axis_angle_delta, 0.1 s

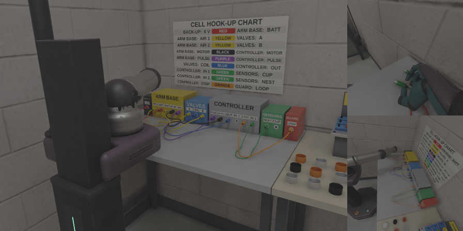R 415 460 25, -42 -24 -87, -48 88 0, 11, tips 17 28 106, 17 66 107, 7 43 74, -10 40 65, -22 39 59. Base. Camera -543 -619 509, 79 54 -29, 56 -83 -4

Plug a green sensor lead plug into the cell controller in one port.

position: -0.2 0.1 -0.6; rotation: -0.03 0.02 -1.00 2.5; gripper: 1.3; thumb: 0.0 -0.1 0.1; index: 0.0 0.1 0.1; middle: 0.0 0.0 0.1; ring: 0.0 0.0 0.1; little: 0.0 0.0 0.1
base: 0.0 0.0 0.0
